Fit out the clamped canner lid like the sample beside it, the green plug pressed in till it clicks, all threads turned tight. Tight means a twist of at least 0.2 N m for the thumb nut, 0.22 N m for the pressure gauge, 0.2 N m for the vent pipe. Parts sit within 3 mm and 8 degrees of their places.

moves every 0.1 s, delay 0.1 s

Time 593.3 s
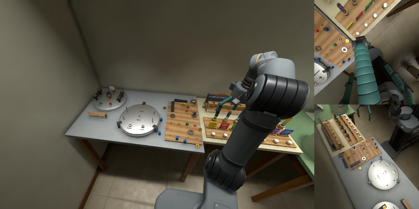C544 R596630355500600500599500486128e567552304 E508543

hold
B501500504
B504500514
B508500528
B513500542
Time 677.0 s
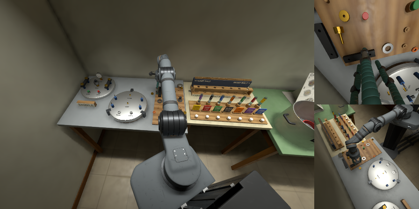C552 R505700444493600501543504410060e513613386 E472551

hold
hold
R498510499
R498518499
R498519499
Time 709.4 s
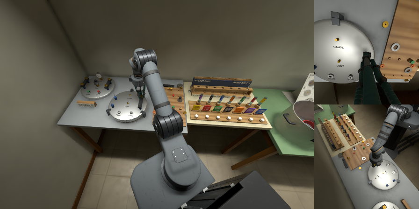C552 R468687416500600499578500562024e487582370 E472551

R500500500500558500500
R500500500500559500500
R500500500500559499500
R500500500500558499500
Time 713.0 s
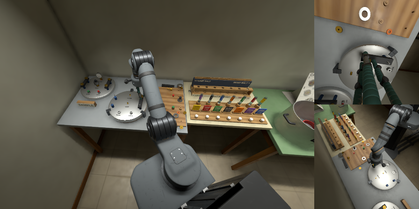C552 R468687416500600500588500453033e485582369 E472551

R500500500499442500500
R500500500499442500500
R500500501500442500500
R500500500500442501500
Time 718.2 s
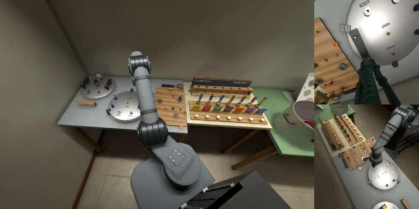C552 R468687416500600500403500475024e480585365 E472551

R501500499499500499509
hold
hold
R499500500500486500500
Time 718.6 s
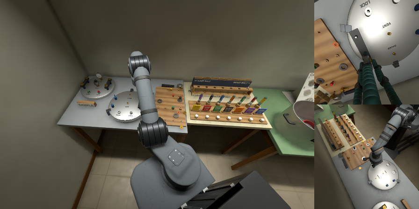C552 R468687416500600499403500475034e480586366 E472551

R499500500500464500500
R500500500500448501500
R500500500500443501500
R500500500500442500500
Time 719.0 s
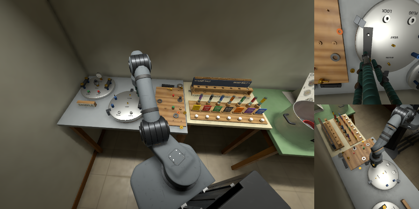C552 R468687416500600500439500421033e481584367 E472551

R499500500500442500500
R500500500500442500500
R500500501500442500500
R500500500499443501500
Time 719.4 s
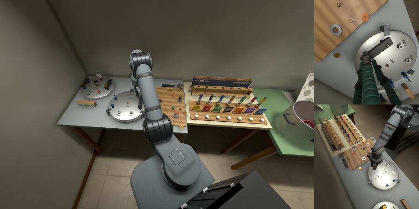C552 R468687416501600500521500402033e482583368 E472551

R500500500499443501500
R500500500500442500500
R500500500500442500500
R500500500499442500500
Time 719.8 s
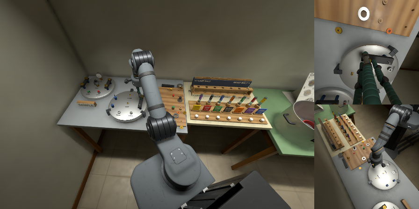C552 R468687416501600500587500451033e484582369 E472551

R500500500499442500500
R500500500500442501500
R500500500500442501500
R500500500500442500500
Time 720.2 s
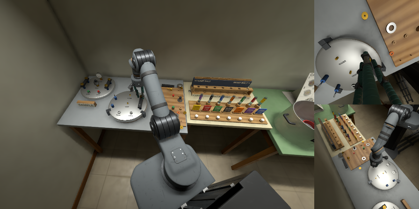C552 R468687416500600500597500524033e486582369 E472551

R500500500499442500500
R500500500499443500500
R500500501500443500500
R500500500500455500481
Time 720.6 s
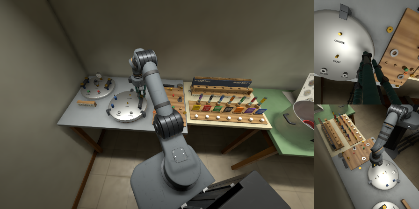C552 R468687416500600500536500593033e487582370 E472551

R500500500500477500500
hold
hold
hold
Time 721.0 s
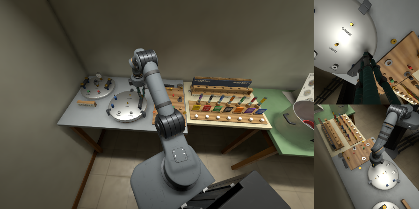C552 R468687416500600500516500599025e488582370 E472551

hold
hold
hold
R500500500500512500500
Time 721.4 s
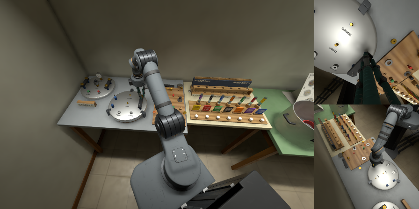C552 R468687416500600500517500599024e488582370 E472551

R500500500500533500500
R500500500500549500500
R500500500500553500500
R500500500500554500500
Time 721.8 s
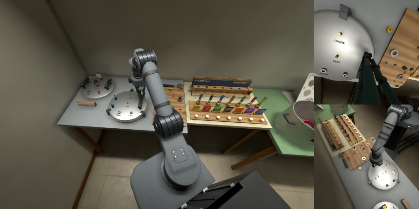C552 R468687416500600500571500571024e487582370 E472551

R500500500500554500500
R500500500500554500500
R500500500500554500500
R500500499500554500500
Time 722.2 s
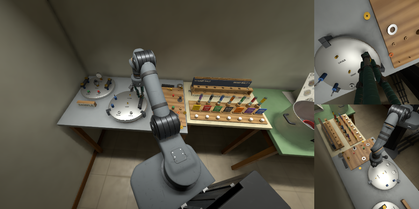C552 R468687416500600499600500499024e485582370 E472551

R500500499500555500500
R500500499500554499500
R500500499500554499500
R500500499500554499500
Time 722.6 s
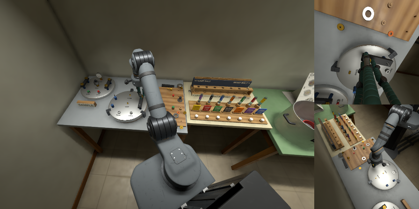C552 R468687416500600499568500427024e484583369 E472551

R500500499500554499500
R500500499500549499500
R500500499500541499500
R500500499500535499500
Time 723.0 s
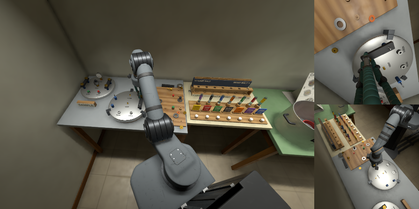C552 R468687416500600500505500400024e483583368 E472551

R500500499500533500500
R500500499500533500500
R499500499500534500500
R499500500500534500500
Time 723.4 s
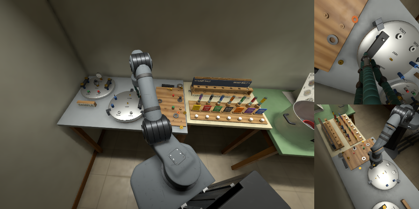C552 R468687416500600500465500406024e482584367 E472551

R499501500500535500500e500500501
R499501500500528500500
R500501501500515500500
hold
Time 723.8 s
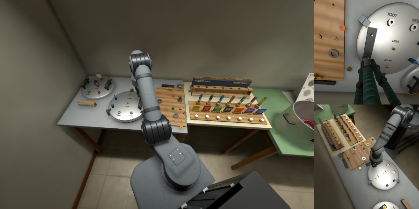C552 R467688416500600500431500427025e481584367 E472551

hold
R500500500500502500511
hold
hold
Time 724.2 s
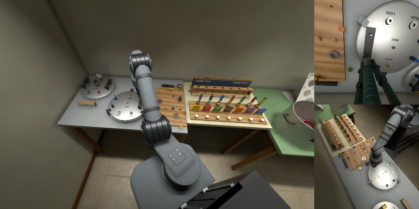C552 R468688416500600500429500429026e482584367 E472551

R500500500500500500500
hold
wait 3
R500500501
hold
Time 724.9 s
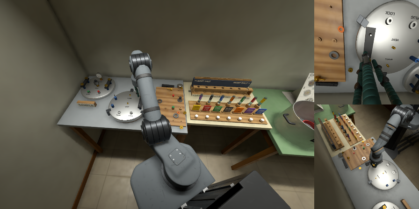C552 R468688416500600500429500430036e482584367 E472551

R500500501
hold
hold
R501491499500501501500
R503483498500502502500
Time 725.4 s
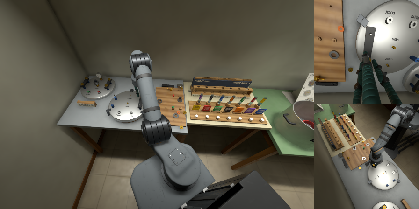C552 R468687416500600500429500430036e482583367 E472551

R509483492501505505500
R516489485501507507500
R524494478501510510500
R530497473500512511500
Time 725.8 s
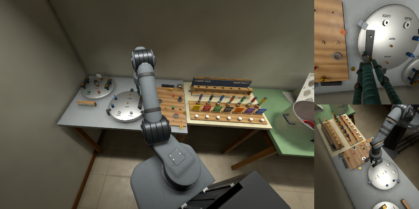C552 R471682413494600501425496434036e486577363 E472551

R535500470500513511500
R536502468500513510500
R537504466500514509500
R537504466499514508500
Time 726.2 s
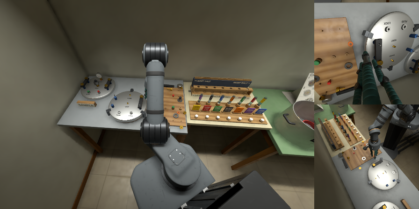C552 R485681401478597506415484449036e500567355 E472551

R539505466499515506500
R539506466500515505500
R539507465500516503500
R540508465500516501500
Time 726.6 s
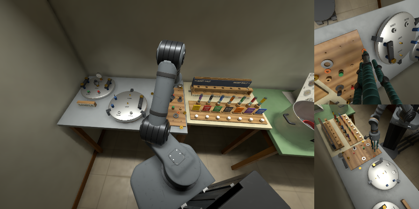C552 R502683386470595512408475469036e513563348 E472551

R540509466500516500500
R540510466501516498500
R541511466501517496500
R540511466502517495500
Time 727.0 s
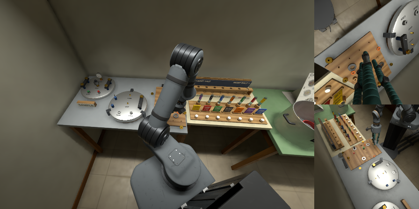C552 R521687370474594523403475495036e527563335 E472551

R539512468503517494500
R539514470503517493500
R535515474503516493500
R529515479503514493500
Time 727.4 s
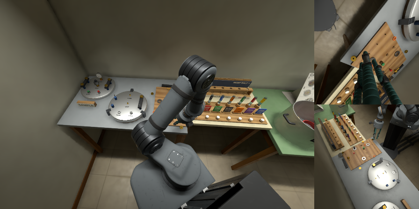C552 R538693356489594533403482519036e531568321 E472551

R519515488502510494500
R510513497501506496500e499512494
R504509502e500506501
R502505503e501502503
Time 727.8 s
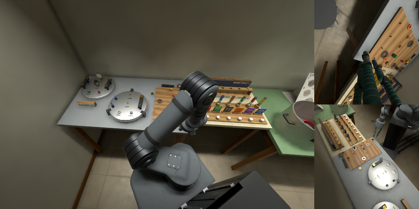C552 R545698352499593537406487530036e532573316 E472551

R501501502500500499500
hold
hold
hold
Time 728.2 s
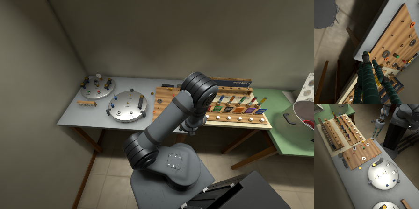C552 R545699352500593537406488531036e532574316 E472551

R500507506498500501500
R500513511497499502500
R499518512497499502500
R500519510499500501500
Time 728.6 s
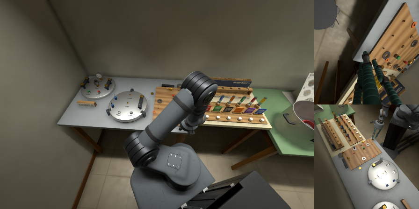C552 R545703355498594534406487530036e534577322 E472551

R499516506
R499510503
R500505502
hold
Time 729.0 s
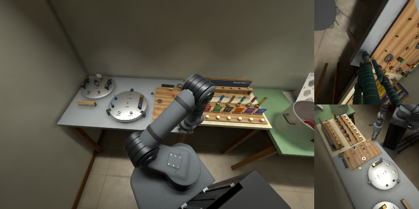C552 R545708358497594533406486531036e535582324 E472551

hold
R500500499500500500490
hold
R500500500
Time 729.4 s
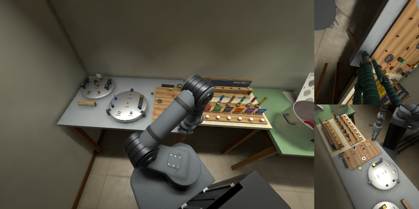C552 R545709358497594533406487531035e535582324 E472551

hold
R500499501500500500490
hold
R500500500
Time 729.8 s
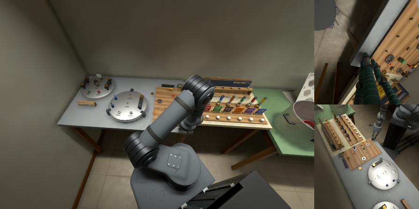C552 R545709358497594533406487531026e535582324 E472551

hold
hold
hold
hold
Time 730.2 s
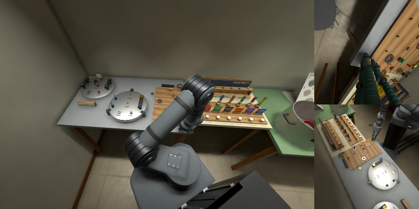C552 R545709358497594533406487531025e535582324 E472551

hold
R499490501500496498500
R498480502500488496500
R491477505499474492500
R484481507498461488500
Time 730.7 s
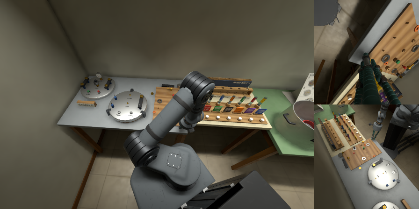C552 R543702359497595532401493512025e531576324 E472551

R479483510497453486500
R476484511498451487500
R476486512498452488500
R476487512498451488500
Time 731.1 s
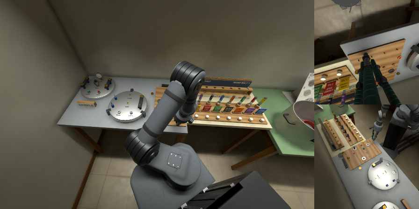C552 R534695363496596526418512444025e522569327 E472551

R475487512499451489500
R475487512499451490500
R476488512499452491500
R476489512499451492500
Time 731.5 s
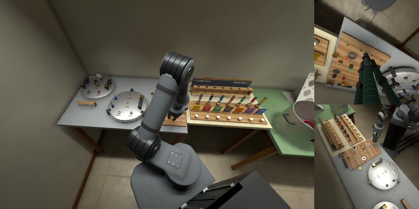C552 R524690368495598521470519407025e515565331 E472551

R476489513499451492500
R475489512499451492500
R475489512499450493500
R476489512500450495500
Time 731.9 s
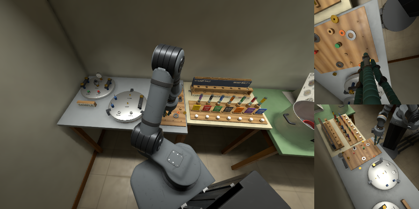C552 R512685373494599514551515416025e507560337 E472551

R476489512500450496500
R476490512500450496500
R475491512500450496500
R475491512501451497500
